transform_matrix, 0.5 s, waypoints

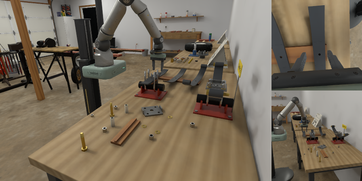R 430 154 881, 0 -1 -100, -99 13 0, 59. Base. Camera 825 -1080 1216, -40 84 -37, 91 42 -3
matrix: -0.129 -0.992 -0.005 0.430 -0.992 0.129 -0.007 0.154 0.007 0.004 -1.000 0.881; gripper: 0.059
base: 0.000 0.000 0.000

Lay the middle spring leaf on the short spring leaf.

matrix: -0.143 -0.990 0.001 0.424 -0.990 0.143 -0.002 0.181 0.002 -0.001 -1.000 0.856
